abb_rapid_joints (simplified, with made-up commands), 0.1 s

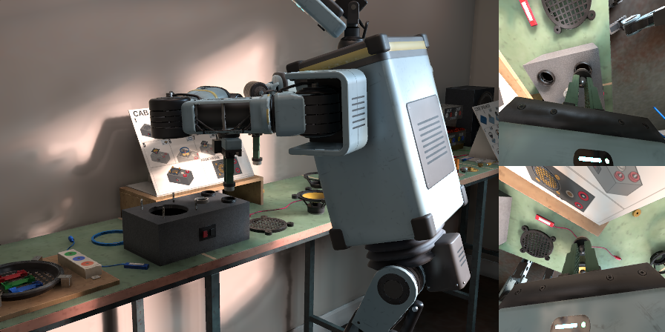R joints 108 46 -93 98 -90 87 -156, 502 -250 187, 0 0 -100, 47 -88 0, 12. L joints 104 24 -90 110 -94 90 -45, 405 57 180, 1 1 -100, -75 66 0, 12. Torso joints 474. Base. Camera -522 1399 576, 53 -82 -22, -84 -54 0
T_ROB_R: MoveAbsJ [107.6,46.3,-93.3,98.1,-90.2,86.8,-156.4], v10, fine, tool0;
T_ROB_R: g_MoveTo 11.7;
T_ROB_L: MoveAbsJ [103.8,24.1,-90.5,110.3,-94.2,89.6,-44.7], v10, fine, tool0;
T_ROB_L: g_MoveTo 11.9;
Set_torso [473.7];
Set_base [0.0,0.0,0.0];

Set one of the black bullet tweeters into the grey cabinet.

T_ROB_R: MoveAbsJ [107.5,46.4,-93.3,98.1,-90.2,86.8,-156.4], v10, fine, tool0;
T_ROB_R: g_MoveTo 0.0;
T_ROB_L: MoveAbsJ [103.0,24.2,-91.1,110.5,-95.3,88.9,-44.6], v100, fine, tool0;
T_ROB_L: g_MoveTo 0.0;
Set_base [0.0,-0.2,0.0];
